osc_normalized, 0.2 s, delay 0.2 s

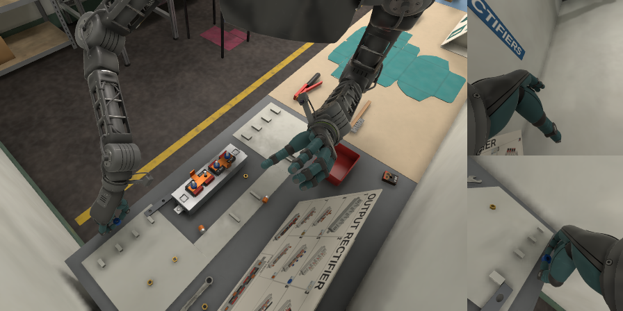R 543 -307 25, 1 -1 -100, 96 -26 1, 7, tips 17 31 106, 18 61 108, 7 43 68, -10 41 60. L 460 93 395, 77 -62 -15, -50 -44 -75, 96, tips 15 12 123, 21 -106 124, 4 -106 125, -13 -107 122. Base. Camera 745 87 805, -56 -16 -81, -30 95 3

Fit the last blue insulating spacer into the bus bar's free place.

[-0.215, 0.194, 0.094, 0.002, 0.001, 0.281, 0.91, 0.000, 0.000, 0.000, 0.005, -0.009, -0.004, 0.000, 0.006, -0.009, 0.000, 0.000, 0.000, 0.000, 0.000, 0.000, 0.000, 0.000, 0.000, -1.00, 0.000, 0.000, 0.000, 0.000, 0.000, 0.000, 0.000, 0.000, 0.000, 0.000, 0.000, 0.000, 0.000, 0.000, 0.000]
